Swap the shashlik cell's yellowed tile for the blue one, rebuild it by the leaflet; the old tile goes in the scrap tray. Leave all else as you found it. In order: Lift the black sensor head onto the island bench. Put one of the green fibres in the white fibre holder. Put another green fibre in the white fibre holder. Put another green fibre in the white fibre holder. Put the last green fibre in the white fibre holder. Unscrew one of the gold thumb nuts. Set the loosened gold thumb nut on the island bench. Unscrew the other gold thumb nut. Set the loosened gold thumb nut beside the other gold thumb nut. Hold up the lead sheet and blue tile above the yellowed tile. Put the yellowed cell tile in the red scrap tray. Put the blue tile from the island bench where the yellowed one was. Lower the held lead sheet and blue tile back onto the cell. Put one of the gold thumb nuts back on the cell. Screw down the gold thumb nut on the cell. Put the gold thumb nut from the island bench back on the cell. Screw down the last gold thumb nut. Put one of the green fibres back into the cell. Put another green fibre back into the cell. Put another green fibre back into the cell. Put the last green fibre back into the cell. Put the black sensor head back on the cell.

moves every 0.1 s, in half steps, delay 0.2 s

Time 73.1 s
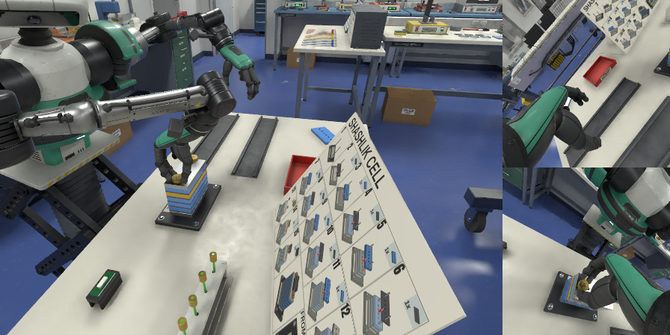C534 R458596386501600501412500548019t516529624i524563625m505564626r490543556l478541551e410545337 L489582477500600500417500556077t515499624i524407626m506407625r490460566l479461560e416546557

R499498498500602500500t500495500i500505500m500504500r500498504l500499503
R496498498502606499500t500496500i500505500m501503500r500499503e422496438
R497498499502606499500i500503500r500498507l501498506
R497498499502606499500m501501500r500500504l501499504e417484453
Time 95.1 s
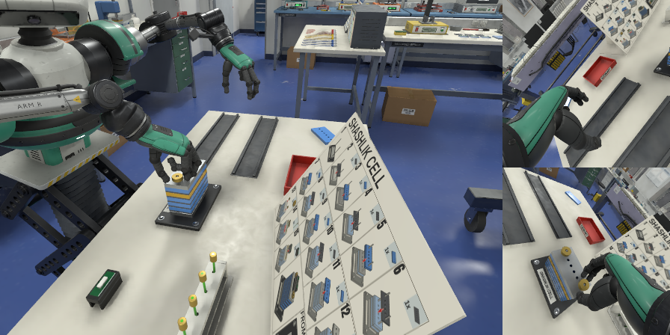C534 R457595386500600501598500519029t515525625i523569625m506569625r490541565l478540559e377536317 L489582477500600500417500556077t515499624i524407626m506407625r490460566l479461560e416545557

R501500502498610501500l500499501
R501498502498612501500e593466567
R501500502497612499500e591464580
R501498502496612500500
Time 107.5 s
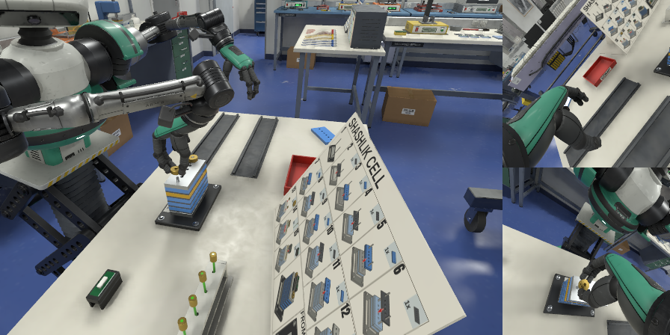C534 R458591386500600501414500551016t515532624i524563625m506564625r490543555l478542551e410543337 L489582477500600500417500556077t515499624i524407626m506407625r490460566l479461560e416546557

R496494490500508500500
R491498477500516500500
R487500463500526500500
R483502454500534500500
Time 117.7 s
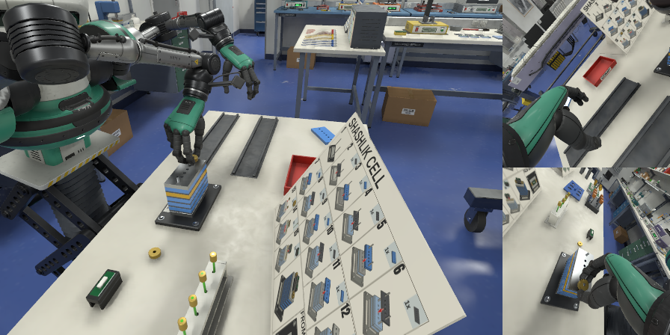C534 R463597408500600501460501408019t515530625i524563626m506565625r490540566l479539559e421527370 L489582477500600500417500556077t515499624i524407626m506407625r490460566l479461560e416546557

R497500499500410500500i498489496
R497498499499396498500t500523492r500500497l501500497e469464458
R499498498500392500500t499524491m500488495r500500497l501501498
R499498498500392500500t499527489i499488496m500487494l501501498
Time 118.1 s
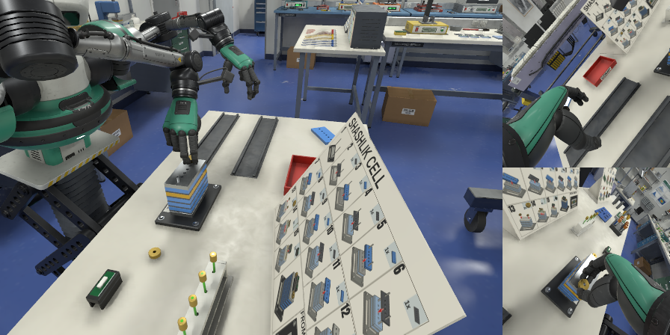C534 R463597408500600501517501401015t517532625i523563625m506563625r490540563l479539556e417522364 L489582477500600500417500556077t515499624i524407626m506407625r490460566l479461560e416546557

R499498498500392500500t500530487i499487495m500486493r500500497l500500498
R499498498502392499500t500531486i498486495m500485493l500500498
R498498497502392499500r500501497l500500498e442510409
R501498497502394499500l500501498
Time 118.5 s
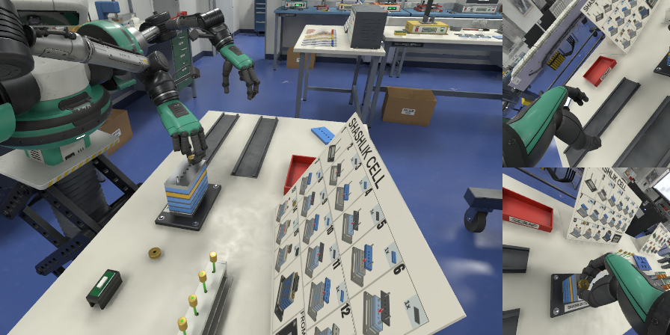C534 R463596408500600501581500442015t516533624i524562625m506563625r490540559l479540554e409520348 L489582477500600500417500556077t515499624i524407626m506407625r490460566l479461560e416546557

R501498497500394500500e439526420
R501498497500396500500r500501499l500501499
R501498497503400501500
R501498497503406501500e464534456
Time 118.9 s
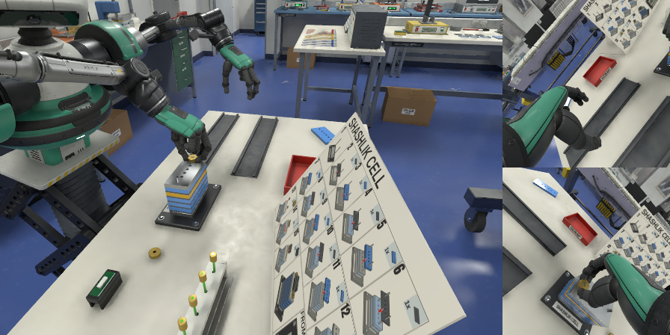C534 R463596408500600499597500523015t515533624i524562625m507564625r490541557l478541552e397525332 L489582477500600500417500556077t515499624i524407626m506407625r490460566l479461560e416546557

R502498496503414501500t501530487r499501499l500501499
R503498498503418501500e496538482
R503498498503420501500
R503498498503420501500
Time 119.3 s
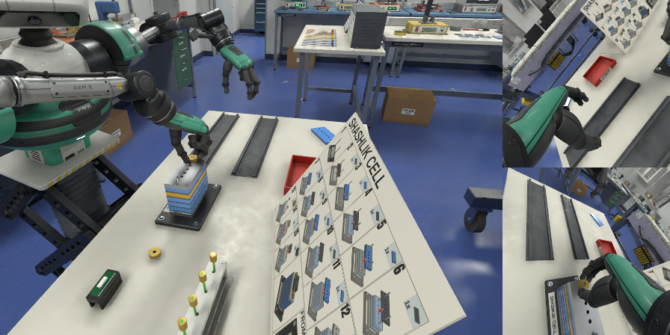C534 R463596407501600499566500575015t515533624i524562625m507564625r490542556l478542551e393533326 L489582477500600500417500556077t515499624i524407626m506407625r490460566l479461560e416546557

R503500498501414502500e537556510
R502500499501402502500
R503498501502396503500e560542540
R503498501502392503500
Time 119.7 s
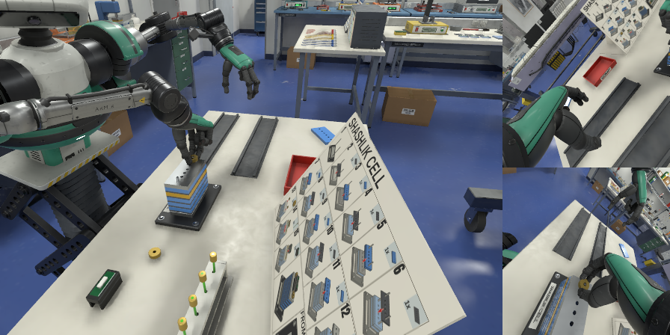C534 R463596407502600499516501599015t515533624i524562625m507564625r490542556l478542551e399544327 L489581477500600500417500555077t515499624i524407626m506407625r490460566l479461560e416546557

R503498501501392502500e575522572
R503498501501392502500
R501498502499392503500e565504587
R501498502499392503500
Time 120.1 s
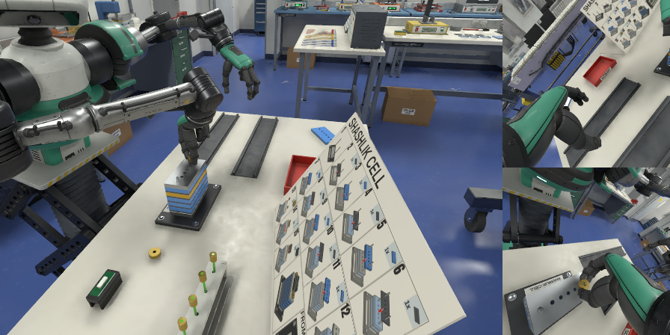C534 R463596407502600501443500582015t515533624i524562625m507564625r490542556l478542551e413549340 L489582477500600500417500556077t515499624i524407626m506407625r490460566l479461560e416546557

R499498503499414503500
R499498503499456503500
hold
hold
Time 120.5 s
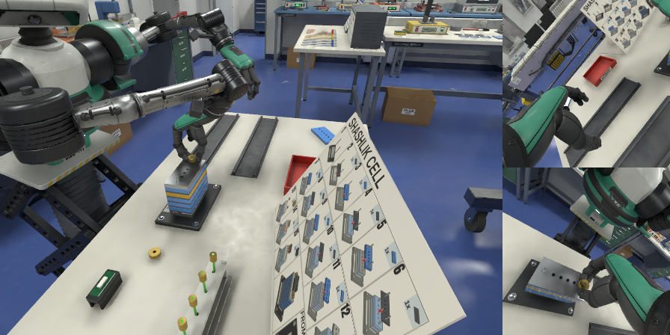C534 R463597407501600502407500537015t515533624i524562625m507564625r490542556l478542551e421550353 L489582477500600500417500556077t515499624i524407626m506407625r490460566l479461560e416546557

R499498503498500501500
hold
hold
R498498501500504500500t501516495i499493498m499491497
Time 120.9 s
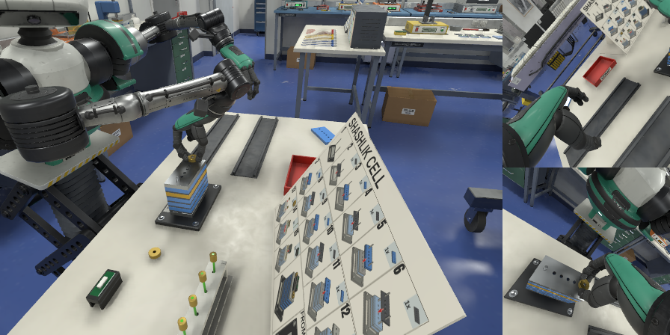C534 R463597407500600501407500537015t515533624i524562625m507564625r490542556l478542551e421550353 L489582477500600500417500556077t515499624i524407626m506407625r490460566l479461560e416546557

R498498501500510500500t500501500i500499500m500499500
R498498501500518500500t500499500i500501500m500501500e494494487
R498500501500530500500t500499500i500502500m500502500
R500500500500558500500t500499500i500503500m500502500
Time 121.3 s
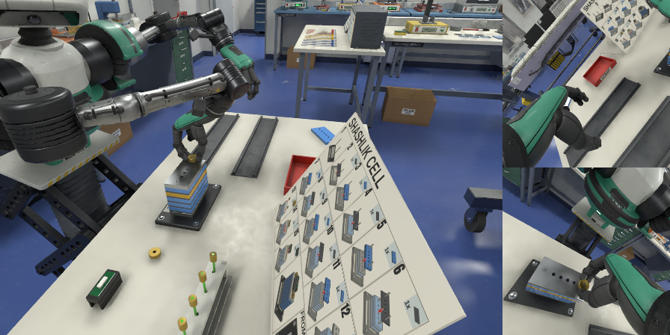C534 R463596407500600501411500545019t514530625i524563625m507565626r490542556l478542551e421549352 L489582477500600500417500556077t515499624i524407626m506407625r490460566l479461560e416546557

R499500498500588500500t501499500i500503500m500502500e458500432
R498500497500602500500t501494499i499506500m500504500r500500503l500498503
R498498497502606499500t501495499m499502499r500499504l500499503e435488420
R497498499502606499500i500503500r501497505l501498506
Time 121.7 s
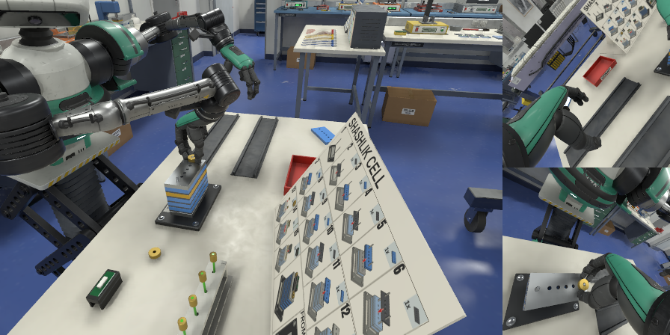C534 R463596407500600500445501584024t515528625i524567625m507568626r490542557l478542551e413549340 L489582477500600500417500556077t515499624i524407626m506407625r490460566l479461560e416546557

R498498501502606499500t500499500i500499500r500499505l501499504e432470439
R498500501502606499500r500500504l500500503
R500498500501606497500i500499500r500501503l500500502
R498498501501596497500r500500502e451428485
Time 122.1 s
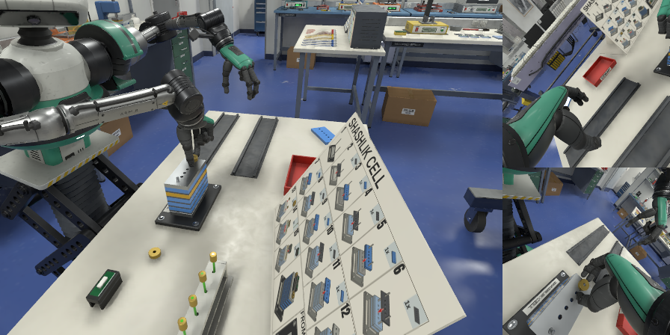C534 R463596407500600500518500598029t515524624i524569625m506569625r490540563l478540557e400543327 L489582477500600500417500556077t515499624i524407626m506407625r490460566l479461560e416546557

R497498502502586499500r500500502
R498498501502582499500l500500501e480418521
R499498503500580500500
R499500503499578498500e508468521
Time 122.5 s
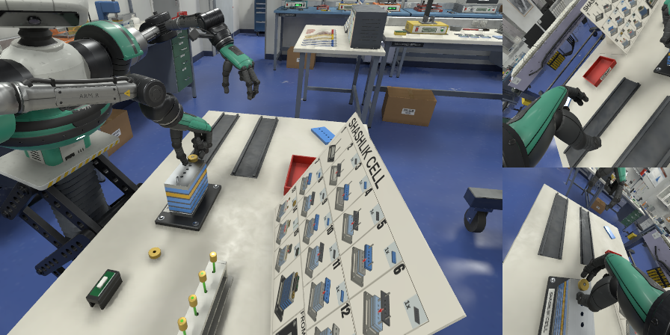C534 R463596407500600501573499568029t515524624i524569625m506569625r490540566l478540558e392529327 L489582477500600500417500556077t515499624i524407626m506407625r490460566l479461560e416546557

R499500503499586498500l501499501
R501500502500598500500
R501498502500604500500
R500498504497606499500
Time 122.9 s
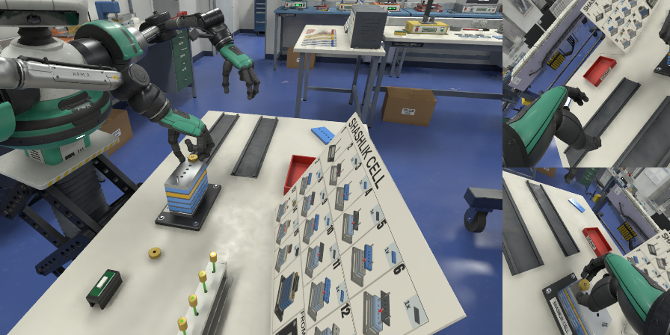C534 R463596408500600501599500513029t515524624i524569625m506569625r490540566l479539560e396522333 L489582477500600500417500556077t515499624i524407626m506407625r490460566l479461560e416546557

R501498502497608499500e562478589
R501500502497608499500
R500500500498606501500e553494590
R500500500498606501500
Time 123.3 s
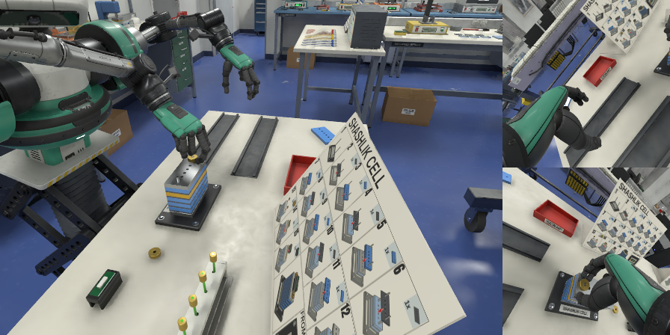C534 R463596408501600502581500441029t515524624i524569625m506569625r490540566l479539560e408518349 L489582477500600500417500556077t515499624i524407626m506407625r490460566l479461560e416546557

R500500500498606501500e540504584
R499500503499606503500
R499498503499606503500e536536551
R499500503499604503500e540568523
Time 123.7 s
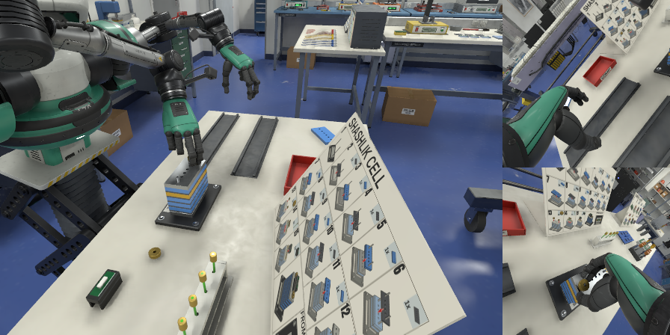C534 R463596408502600502518501402029t515524624i524569625m506569625r490540566l479539560e416519365 L489582477500600500417500556077t515499624i524407626m506407625r490460566l479461560e416546557

R498500501499576503500
Re515534502
R497500499500508500500
R498500501
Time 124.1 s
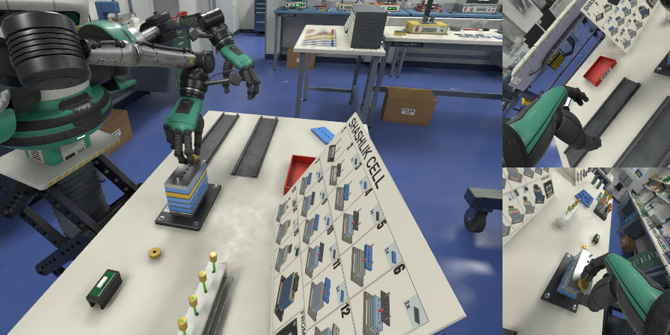C534 R463596408500600501466501406029t515524624i524569625m506569625r490540566l479539560e422529368 L489582477500600500417500556077t515499624i524407626m506407625r490460566l479461560e416546557

hold
Rt500501500
R501500497500498500500t500505500i500496500m500496500
R500498496500496500500
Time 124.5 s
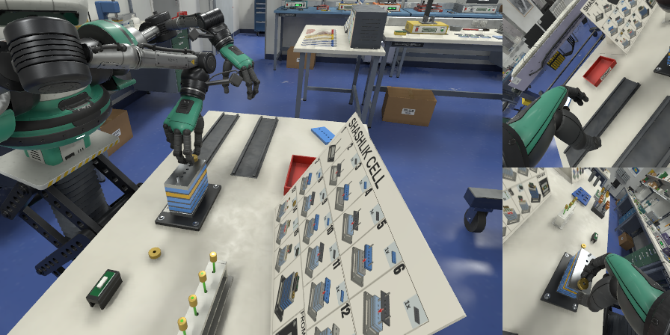C534 R463597409500600501466501406029t515525624i524569625m506569625r490540566l479539560e422530368 L489582477500600500417500556077t515499624i524407626m506407625r490460566l479461560e416546557

R500498496500496500500t500504500i500496500m500496500
R499498498500496500500t500504500i500496500m500496500e496486505
R499500498500494500500t500504500i500496500m500496500e497486507
R500500500500492500500t500499500i500496500m500498500e497490502
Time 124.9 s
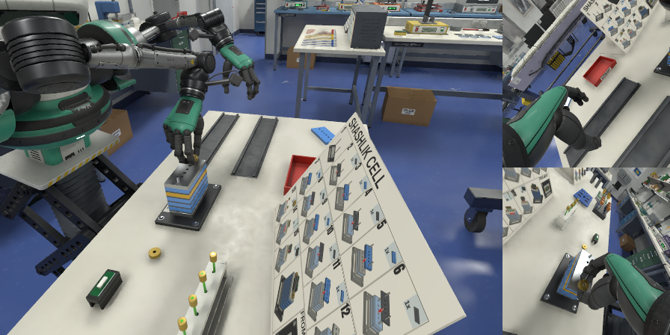C534 R463596408500600501468501405020t515529624i524564625m506564625r490540566l479539560e421529368 L489582477500600500417500556077t515499624i524407626m506407625r490460566l479461560e416546557

R500500500500486500500t500502500i500499500m500499500e495486503
R498500501500474500500t500507498i499498499m500497499r500500499l500500499e488472503
R498500501500446500500t501512497i499497499m500496498r500500497l500500497e478456499
R499498498500416500500t500513496i499495498m500495498l501500497
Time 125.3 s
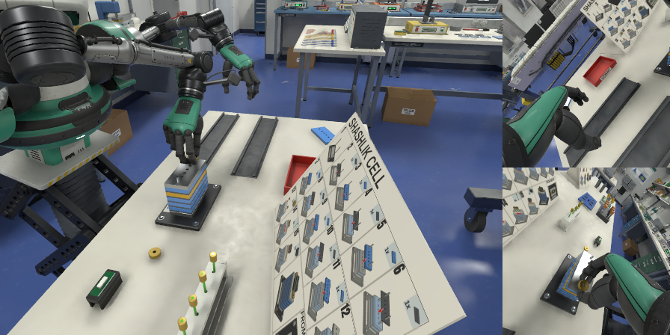C534 R463597408500600501479501402019t516529625i524563625m506563625r490540566l479539560e420525368 L489582477500600500417500556077t515499624i524407626m506407625r490460566l479461560e416546557

R497498499500396500500m500494498r500500497
R498498497500390500500i499494498r500500497l501501497
R499498498500390500500
R499498498500390500500r500500497l500500498
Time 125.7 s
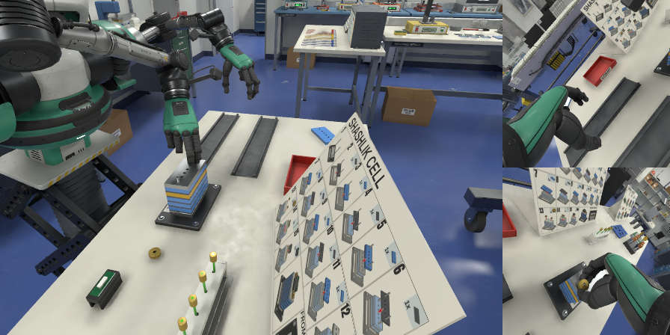C534 R463596408500600501546501411017t516530624i524563625m507563625r490540562l479539556e414518360 L489582477500600500417500556077t515499624i524407626m506407625r490460566l479461560e416546557

R499498498500390500500t499512497r500500497l500500498e446504411
R498498497500390500500
R498498497502390499500e436524411
R498500497503392501500r500501498l500501498
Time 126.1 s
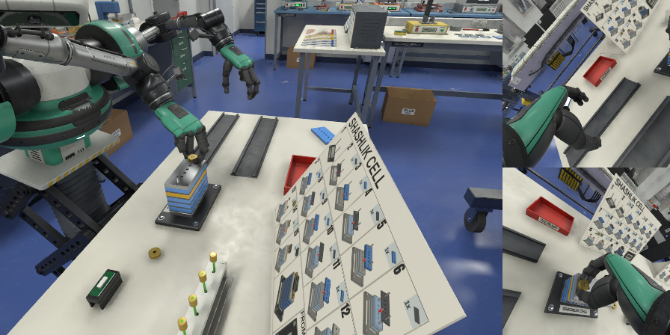C534 R463596408500600500595500470017t516530624i523562625m507563625r490540559l479540553e403519342 L489582477500600500417500556077t515499624i524407626m506407625r490460566l479461560e416546557

R501498497503398501500
R501498497503408501500
R501498497502414499500r499501499l500501499
R501500497502418499500
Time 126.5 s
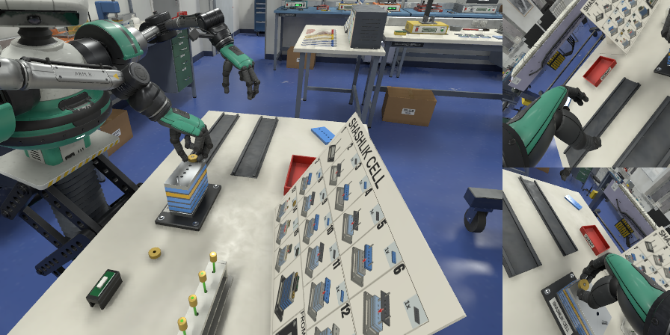C534 R463596407500600500591500541017t516531624i523563625m507563625r490541557l479541551e394527329 L489582477500600500417500556077t515499624i524407626m506407625r490460566l479461560e416546557

R501500497503418501500
R501498497501416502500t498511497r500502499
R502500499501408502500
R502500499502402503500
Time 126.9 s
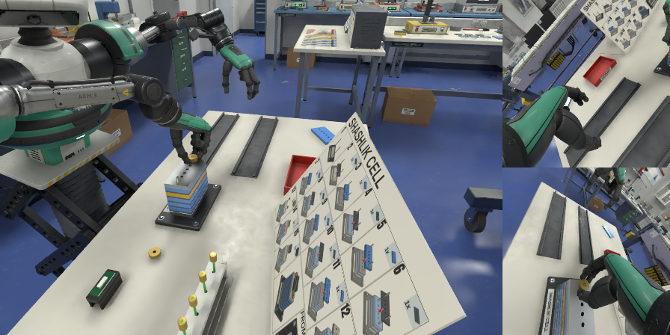C534 R463596407501600499552500585017t516531624i523563625m507564626r490542556l478542551e394538325 L489582477500600500417500556077t515499624i524407626m506407625r490460566l479461560e416546557

R502498499502396503500e562550539
R502498499501392502500
R502498499501388502500e573522570
R503500501499388503500
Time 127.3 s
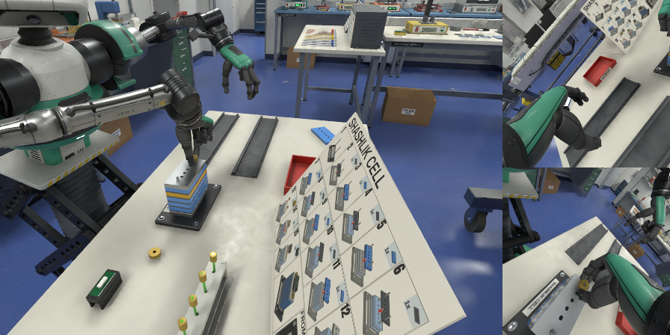C534 R463596407502600500482500598017t515531624i523563625m507563626r490543556l478542551e405548332 L489582477500600500417500556077t515499624i524407626m506407625r490460566l479461560e416546557

R503500501499390503500e569504589
R501498502499404503500
R501498502499442503500
hold
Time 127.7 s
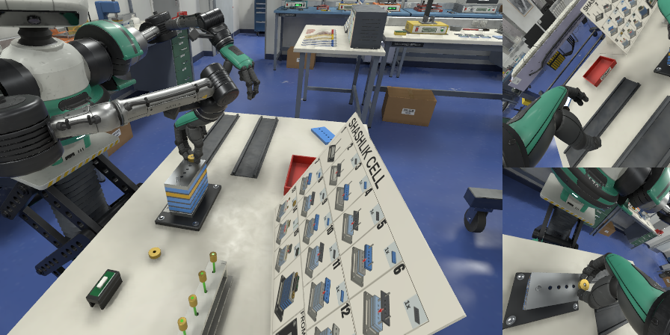C534 R463596407501600501419500559017t515531624i523563625m507563626r490543556l478542551e418550347 L489582477500600500417500556077t515499624i524407626m506407625r490460566l479461560e416546557

hold
hold
R500498500498504501500t500507498i500497499m499495498
R500498500500508500500t500502500i500499500m500499500
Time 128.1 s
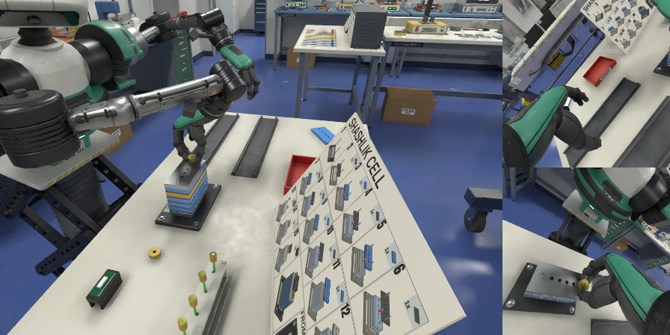C534 R463596407501600501414500551017t515531624i523562625m507563626r490543556l478542551e420550350 L489582477500600500417500556077t515499624i524407626m506407625r490460566l479461560e416546557

R500498500500518500500t500499500i500501500m500501500
R500500500500530500500t500499500i500502500m500501500
R500500500500562500500t500498500i500502500m500502500e468494452
R500500500500592500500t500497500i500503500m500502500
